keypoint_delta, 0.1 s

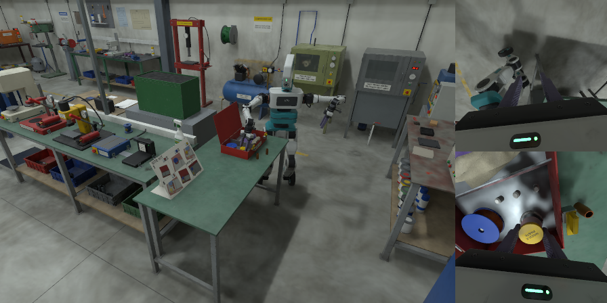R 132 1161 2041, -21 97 -15, 59 0 -81, 59. L 901 1069 2342, -29 95 6, -20 0 -98, 50. Base. Camera 1219, 0 50 87, 100 0 0

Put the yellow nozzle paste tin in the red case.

R508506508490494478478493494 L500500500 B500500500
